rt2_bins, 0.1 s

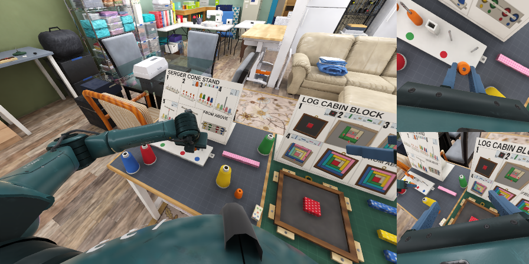R 396 -320 325, 69 32 -65, 43 -90 0, 110. L 488 116 107, 42 2 -91, 4 -100 0, 26. Base. Head 12 44. Camera 110 17 569, 70 15 -70, 21 -98 0

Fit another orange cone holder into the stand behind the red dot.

0 128 128 128 128 128 128 0 142 137 130 128 128 136 216 128 128 128 128 128
